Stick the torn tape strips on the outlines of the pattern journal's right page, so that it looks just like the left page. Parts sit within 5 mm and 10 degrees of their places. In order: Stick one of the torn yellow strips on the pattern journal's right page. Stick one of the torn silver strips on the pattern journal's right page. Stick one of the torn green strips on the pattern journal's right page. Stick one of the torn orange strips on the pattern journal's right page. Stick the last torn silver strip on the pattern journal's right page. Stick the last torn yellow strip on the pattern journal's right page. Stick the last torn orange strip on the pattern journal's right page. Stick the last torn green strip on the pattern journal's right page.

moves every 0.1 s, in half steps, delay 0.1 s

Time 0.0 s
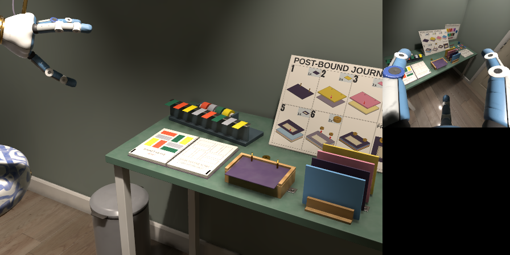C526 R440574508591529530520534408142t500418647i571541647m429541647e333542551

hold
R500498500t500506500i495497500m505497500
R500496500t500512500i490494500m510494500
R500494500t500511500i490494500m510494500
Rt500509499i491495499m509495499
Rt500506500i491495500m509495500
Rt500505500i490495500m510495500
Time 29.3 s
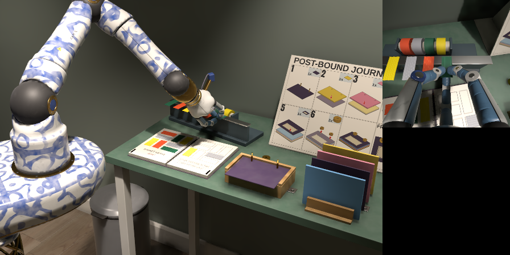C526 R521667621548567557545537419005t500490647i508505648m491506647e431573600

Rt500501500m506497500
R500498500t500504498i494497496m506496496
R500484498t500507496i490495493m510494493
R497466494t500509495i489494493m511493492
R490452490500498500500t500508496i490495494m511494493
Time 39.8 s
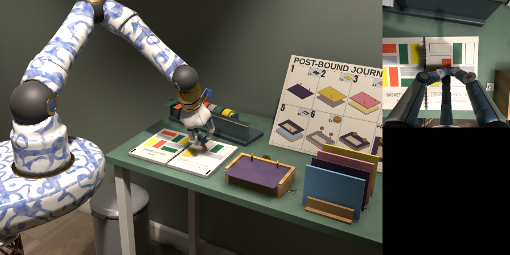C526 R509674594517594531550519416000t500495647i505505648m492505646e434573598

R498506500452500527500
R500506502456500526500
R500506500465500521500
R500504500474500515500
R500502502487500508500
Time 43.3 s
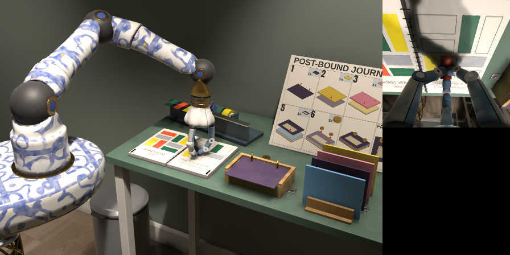C526 R506681590494599490551494414010t500492647i507504647m481512644e435590607

R500502500t500501501m487507501
R500496498i501499500m491505502
R500490502502500498500t500499499i501498499
R508490513511502494500i500500498
R514496524516506489500m500500501
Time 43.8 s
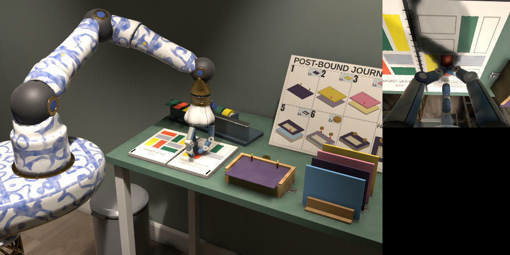C526 R506680590495599491551495414020t500492648i508504648m467519645e435589606

R513508518515504491500t500500499
R506516509511502494500m500500501
R502512502
R500504500
Ri500499500m501500501
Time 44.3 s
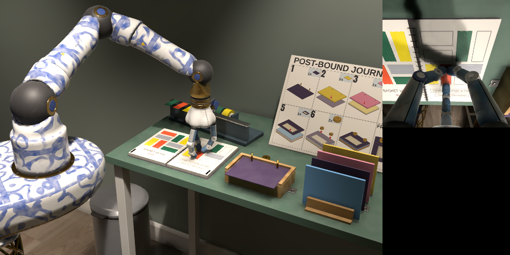C526 R508682593500600501549500413021t500492646i507505646m467519646e436586605

hold
R500500500502500498500
R499478504505500495500
R495452515515502491500i500501500m499500500e474460491
R483444540529506482500t500492500i507504500m496502500
R473454566544510472500t500484500i513508500m493504500
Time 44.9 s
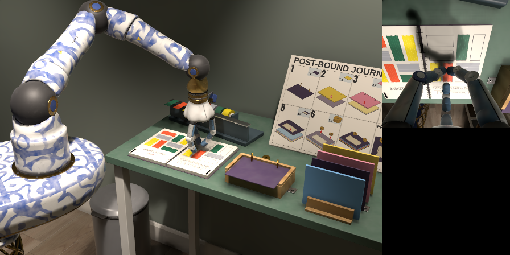C526 R508676596505600508548504412021t500491647i508505647m467519647e433582604

R464464584550512464500m495503500e430422472
R461466586554514462500i508504500m498501500e428438474
R461470588552514462500m501499500e429464489
R471476585548514463500m503499500e431500511
R495490576535510471500m504498500e456528528
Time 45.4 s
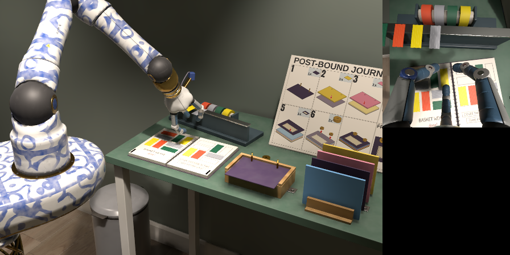C526 R499666619537580547544530415045t500476647i520512646m463521647e416566599

R518502568523506480500m504498500
R530508554512502490500m504498500
R527508538m504498500
R516504520m504497500
Rm504497500
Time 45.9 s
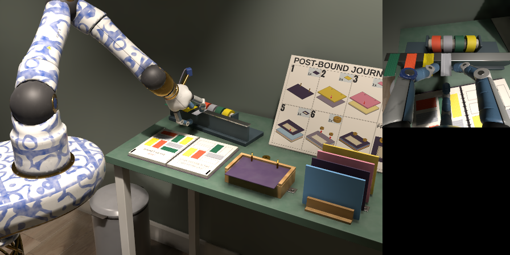C526 R504666633548567557545537419041t500476647i521512646m468519647e412573604

Rm504497500
Rm504498500
R502500502t500503500i498499500
R503500504t500505500i496498500m505498500
R505502503t500505500m505497500
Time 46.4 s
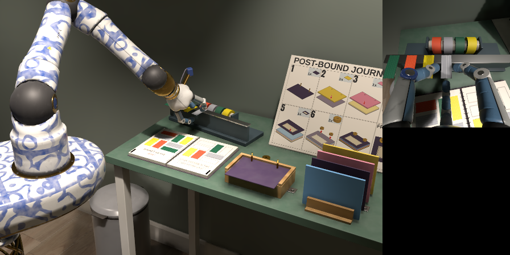C526 R504666634548567557545537419035t500477647i520511646m474515647e412573605

Rt500505500i496498500m505497500
R502500502t500505500i496498500m505497500
Rt500505500i496498500m505497500
Rt500505500i496497500m505497500
Rt500505500i496497500m505497500
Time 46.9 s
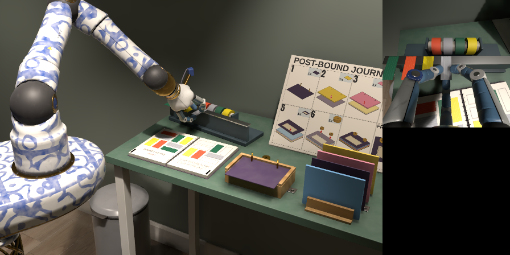C526 R505667634548567557545537419019t500485647i514508647m481511647e413574605

Rt500505500i496497500m505497500
Rt500505500i496498500m505497500
Rt500505500i495498500m505497500
Rt500505500i495498500m505497500
R500496500i495497500m505497500
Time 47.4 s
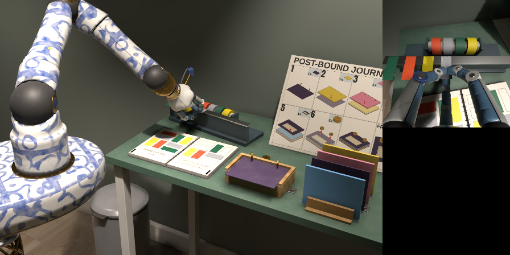C526 R505667634548567557545537419004t500493647i508505647m488507647e413574605

R497480496m506497499
R495464493i496497499m506496499
R487450484500496500500t500505498i495496497m505497497
R482448477500488500500t500508495i490494493m509495494
R471464461498470502500t500512493i486492490m513493491
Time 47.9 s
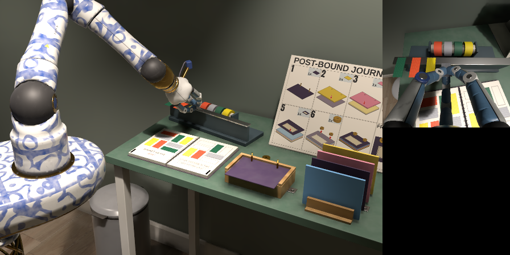C526 R503659632547567558547537420000t500494648i507504648m491505648e411568601

R464486448496454503500t500513493i484491489m515492490e538476475
R473502450496442503500e563498489
R487512462496434503500e585518497
R501520471494432503500m513491491e597534499
R506524475494430503500e600546500
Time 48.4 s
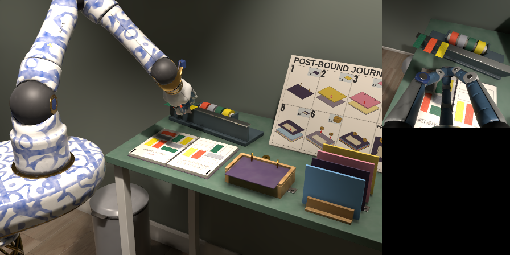C526 R496657621517570570577535446000t500495647i506505647m492505647e422563595

R508526476494430503500e595552499
R508524478496430501500e587554496
R509524480496430501500e578556494
R509524480496430499500e568558494
R509524480496430499500t500510495i487491492m511493493e560560495
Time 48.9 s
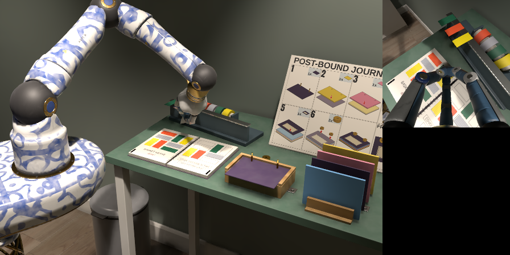C526 R497664615475574563594533499000t500495647i506505647m492505647e444576595

R507524481495430497500t500508495i489493493m509494494
R507526482495434497500t500510495i488492492m511493493
R511526482495438493500t500509495m510493494
R526528475489458482500t500510495i487491492m512493493
R540530472482480471500t500511494i486491491m513492492e491520516
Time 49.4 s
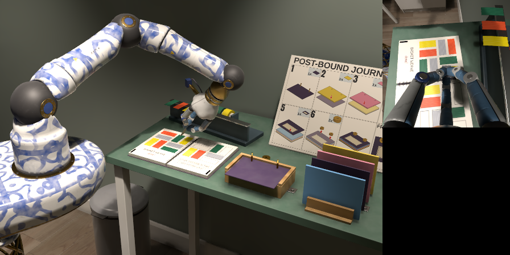C526 R499670609448579534581531550000t500495647i506504647m492505647e456589594

R533522478475494462500t500512493i485490490m514492491e459502534
R520512488471498454500e429488547
R509504494471500450500e408482553
R505504495471502450500e402492552
R502504498471502454500
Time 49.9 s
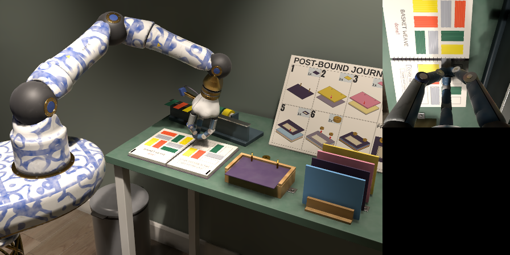C526 R506675604479597512586512550000t500495647i506505647m492505647e445590602

R498504500474502458500
R498502500479502465500
R498502498483502475500
R500500498491500485500t500510495i487491492m511493493
R500500500497500492500t500508496i489493493m509494494
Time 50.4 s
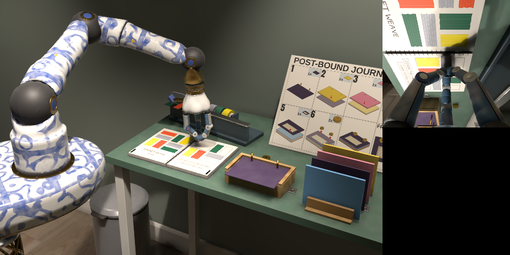C526 R507676604509599494587495549000t500495647i506505647m492505647e425591611

hold
hold
R506502497498502500500
R509506492
R511512492500502500500
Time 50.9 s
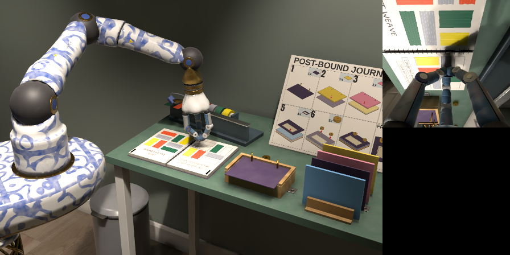C526 R508676604510599493587494549000t500495647i506505647m492505647e423592612

R511514492
R509516494
R505516495
R502520498
R502520498m510494494
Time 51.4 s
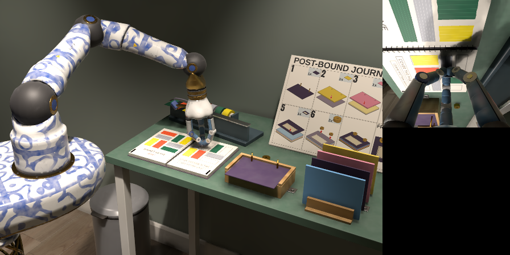C526 R510680602510599493587494548000t500495647i506505647m492505647e426594611

R502514500
Rt500509495i489492493m511493493
Rt500510494i488491492m513493492
Rt500511494i486491491m514492491
Rt500497500i502499500m497502500
Ri504499500
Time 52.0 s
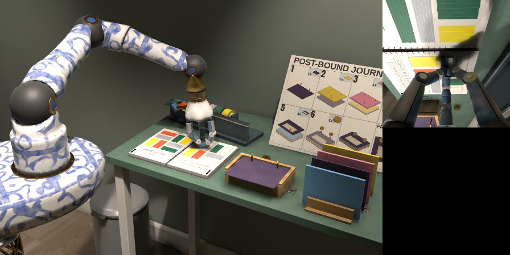C526 R510681602510599494587494548000t500495646i505505647m491505647e427595611

Ri505498500
Rt500497501i506498501m497502500
Rt500495502i506497502m497503500
Rt500493503i504496501
Rt500492504i502495501m498503500
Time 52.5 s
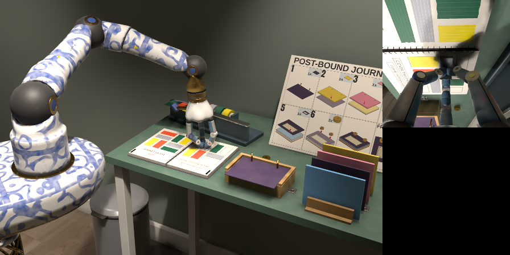C526 R510681602510599493587494548004t500494645i507504646m486507647e427595611

hold
hold
hold
Rt500499501i500502501m491506498
R498506498
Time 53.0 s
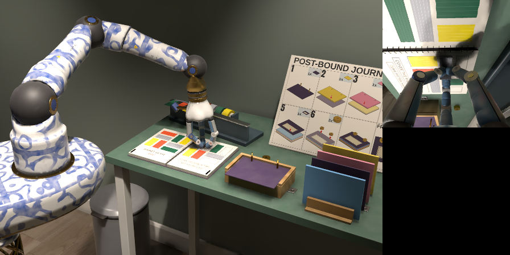C526 R510681602511599494587494548007t500492646i507503646m485510647e427595611

Ri499504501m487507500
R500502500t500498502i500503502m489506502
R500496500500500502500t500497502
R498488502501500504500t500496502
R487490508506500511500t500500499i500498499
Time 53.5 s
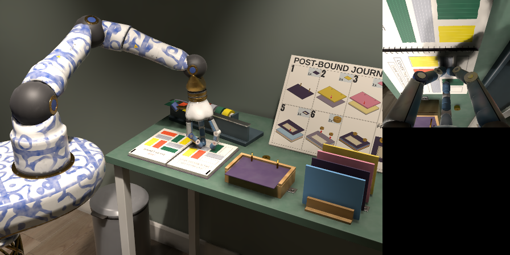C526 R510681602509599494587495548020t500491648i507506648m469518647e427594611

R478496514511498516500
R482508511511498514500t500502499
R489516506506500511500m499500500
R496514501
Rm498501500
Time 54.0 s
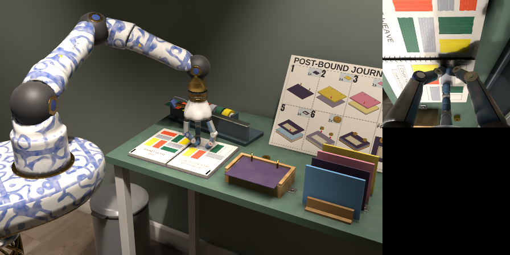C526 R506681604499600500587501548019t500491647i507505647m469518647e431592609

Rm497501500
Rt500501499m496501500
R500502500
R500478502503508506500m499500500
R499454506508520511500t500499500i501500500m500500501e510478488
R493454516513536516500t500492500i507504500m498502500e514480487
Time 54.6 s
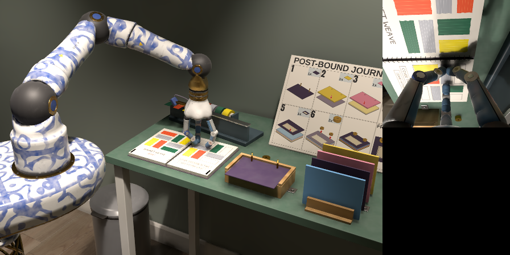C526 R506679605497600501589502545021t500492646i507505647m467519646e431591609

R486470525516550520500t500484500i514508500m494504500e514484487
R481480530520560521500i513507500m495503500e512482488
R479484532524564518500m498501500e502478489
R477486533525564516500m501499500e494474491
R477486533527564513500m502498500e484468491
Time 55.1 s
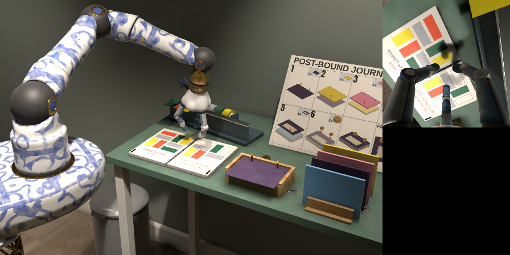C526 R501672612487597523599513499044t500476646i520512647m463522646e434586606

R477486531528564509500m503498500e472466493
R475486531527564505500m504498500e460464495
R475486533529562501500m504497500e450462495
R474486533528564499500m505497500e438464495
R473486531528564495500m505497500e426468497
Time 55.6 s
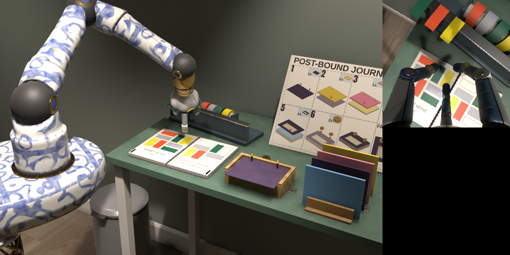C526 R496668622504586550583525451042t500476646i521512647m467519646e425577604

R474488533527564491500m504498500e416474499
R474488533526564487500m504498500e404484499
R478490535524560486500m504498500e401498502
R498498543518544487500m504498500e429518511
R521508551512526490500m504497500e469538522
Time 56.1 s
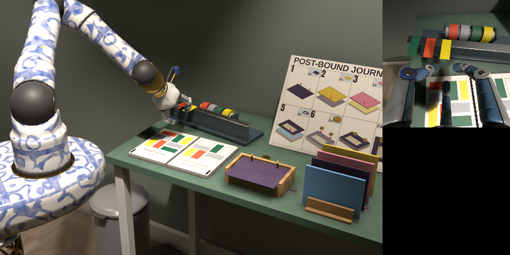C526 R491665631540571558550536421037t500476646i521512647m473515646e404571604

R531512547m504497500
R527508536m504498500
R516504520502500498500
hold
hold
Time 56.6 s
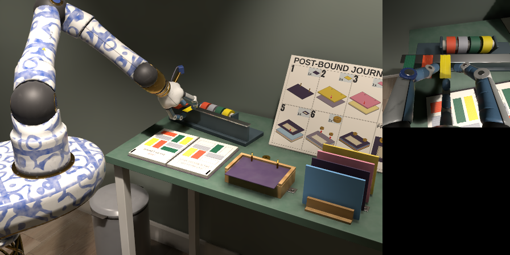C526 R497667640547567557545538419033t500476646i521512647m479512646e402577607

hold
R503498504t500502500i498498500m502499500
Rt500504500i496497500m504498500
R501498504t500505500m504498500
Rt500505500i496498500m504498500
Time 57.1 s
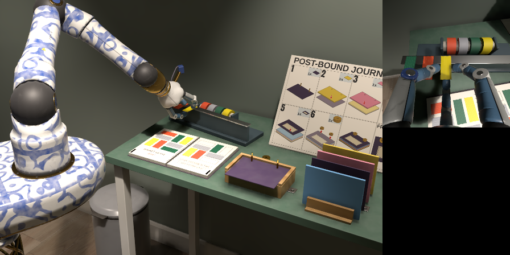C526 R497666641547567557545538419027t500478646i519511647m481511646e402577607

R500500500t500505500i496498500m504498500
Rt500505500i496498500m504497500
Rt500505500i495497500m504497500
Rt500505500i495497500m504497500
Rt500505500i495497500m504498500
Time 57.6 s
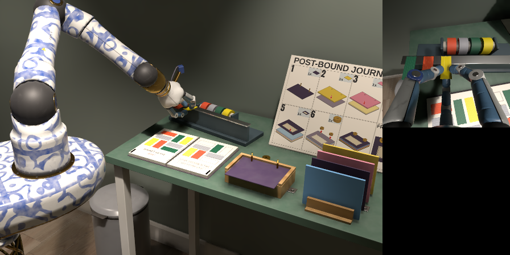C526 R497666641547567557545538419013t500486646i513507647m487508647e402578607

Rt500505500i495497500m504498500
Rt500505500i495497500m504498500
R500496500t500505500i495497500m504497500
R497482496t500503500i496497499m505497500
R493464493498500498500t500502499i497498498m503498498
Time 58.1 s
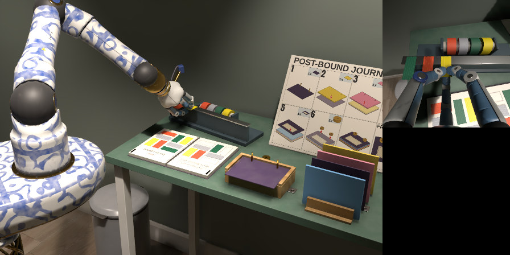C526 R497666641547567557545538419002t500492647i507504648m490506648e402577607

R487450486t500505497i493496495m507496495
R488448478498498500500t500508495i489494493m510494493
R506472452496494503500t500508495i488494493m511494493e516466477
R532498427493490505500t500509495i488493492m512493493e552488493
R569518418493488507500t500510495i487492491m513493492e594510505
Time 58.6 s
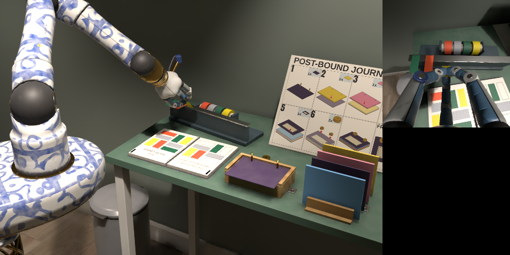C526 R496657633546568557547536419000t500494646i506504647m492505646e400567601

R599528419493490507500i486492490m514492491e625528508
R612534421491490508500t500508496i488493493m511493493e635540502
R610534423491490508500t500509495i487492492m513493492e633548492
R610534421491490508500t500510494i486492491m513492491e629554483
R600538423489490508500e616554477
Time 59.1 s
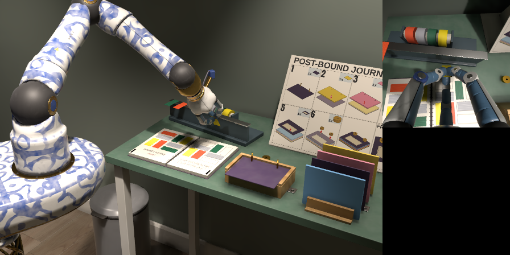C526 R521665612536575555552533421000t500494646i506504647m492505646e430575601

R558540441480494512500e573546487
R519542460469498518500e531540503
R496530480462498523500e503536516
R494514489456498526500t500509496i488492492m512493493e499538518
R495506495454500529500t500510495i486492491m513492492e503544518
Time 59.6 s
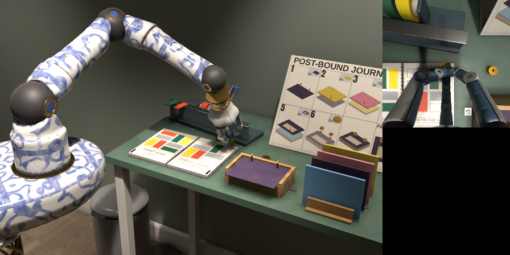C526 R531674600520591536552521417000t500494646i506504647m492504646e447587599

R495506497454500527500
R498506498456500526500t500508495i488493492m511493493
R500504500462500523500t500507496i490494493m510494494
R500504502469500518500i490494494m509495494
R500504502476500514500
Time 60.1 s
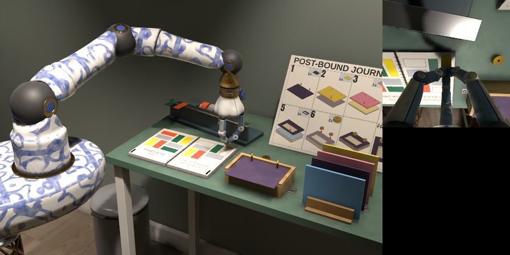C526 R530675598498600498549499413000t500494646i506504646m492504646e450598602

R500502500487500508500
hold
hold
hold
hold
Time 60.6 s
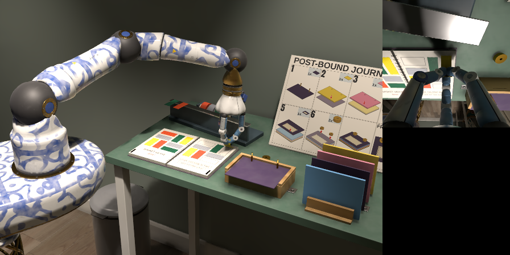C526 R530676598494599489549494413000t500494646i506504647m492505646e454603600

hold
R495504495500498500500
R492508491502496500500
R490512490
R492514489
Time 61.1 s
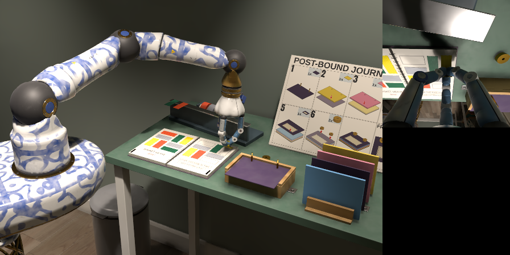C526 R529677597494599490550495414000t500494646i506504647m492505646e453602601

R494516491
R497516492
R497518496
R498518498
R498512498
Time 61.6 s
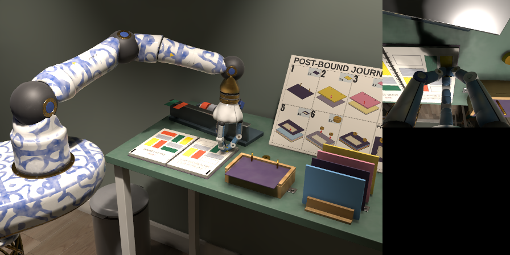C526 R528681595494599490551494414000t500494646i505504646m492504646e452603602

Rt500508496i489493493m511494494
R500512498t500509495i488493492m512493493
Rt500510495i486492491m514492492
Rt500498501i502501501m497502500
hold
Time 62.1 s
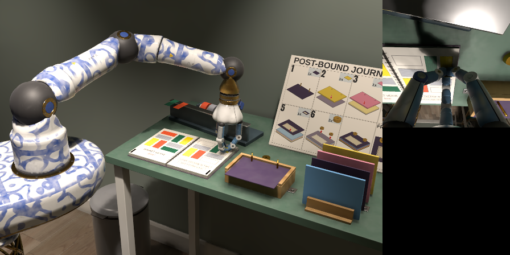C526 R528681595494599490551495414000t500494646i505504646m492504646e452603602

hold
Rt500497501i502500501m497502500
Rt500496502i503500502m497502500
Rt500495503i505500502m497502500
Rt500494504m497502500
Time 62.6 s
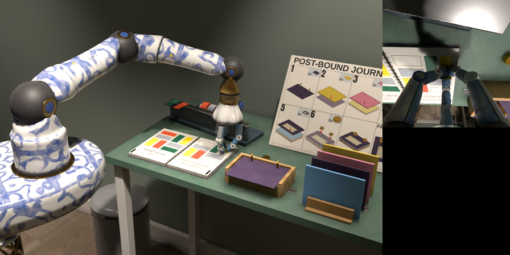C526 R528681595494599490551495414003t500493646i506504646m487507647e452603602

Ri506501503m497502500
Rt500493504m497503500
hold
hold
R498510500t500498500i500499500m490506499
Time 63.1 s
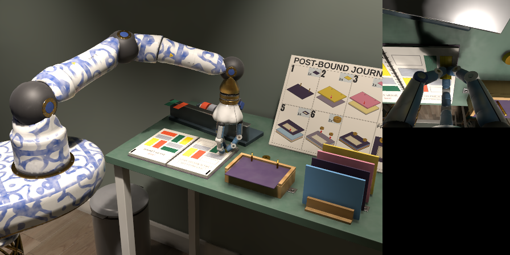C526 R528681595494599491551495414008t500493647i507504647m483510647e452603602

R498510500t500498499m489506499
R498508500t500498498i499500499m488506499
R498504500i499500500m491505501
R498496500t500500501
R500490502502500500500i500501501m497502500
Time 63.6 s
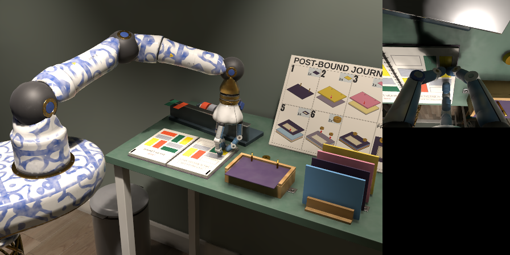C526 R528681595494599490551494414019t500490645i506504646m470517646e452603602

R508490513509502494500i500501501
R514496524517504491500t500501500m499500500
R512508520517504491500i500499500
R505516507511502494500
R500512502
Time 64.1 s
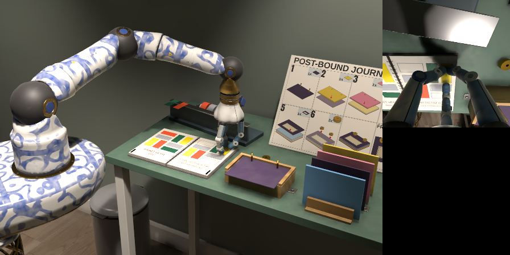C526 R530681599499600500549500413020t500491647i507505647m468518646e452601601

Rm500501500
Ri501499500
Rm501502501
R498504502502500500500
R495482505506500497500i500499500m500500501
R484456513513502492500t500499500i500501500m499499500e467460510
